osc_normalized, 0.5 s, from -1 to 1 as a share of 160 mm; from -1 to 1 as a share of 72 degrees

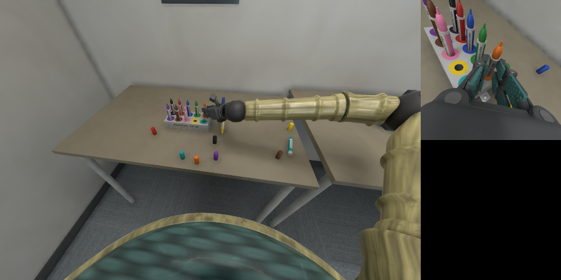R 745 118 84, 62 61 -49, 70 -71 0, 17. Base. Camera 130 11 518, 68 10 -72, 14 -99 0

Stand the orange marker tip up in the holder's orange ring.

[-0.002, -0.005, -0.002, -0.003, 0.002, 0.000, 0.45, 0.000, 0.000, 0.000]
